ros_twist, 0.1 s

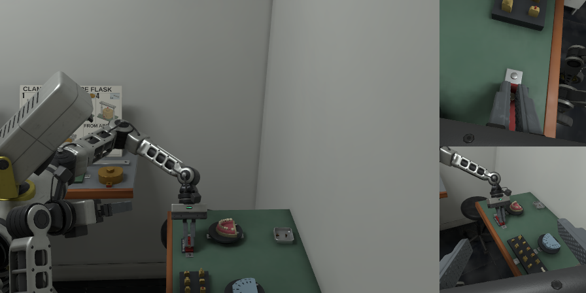R 296 -68 366, 36 85 -39, 90 -20 38, 110. L 418 283 27, 14 -61 -78, -97 -22 0, 8. Camera 647 -926 975, -11 89 -44, 99 14 4

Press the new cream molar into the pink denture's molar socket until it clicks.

right_twist: {linear: {x: 0.000, y: 0.000, z: 0.000}, angular: {x: 0.00, y: 0.00, z: 0.00}}
right_gripper: {position: 0.110}
left_twist: {linear: {x: 0.015, y: 0.007, z: 0.059}, angular: {x: 0.00, y: 0.01, z: 0.35}}
left_gripper: {position: 0.000}
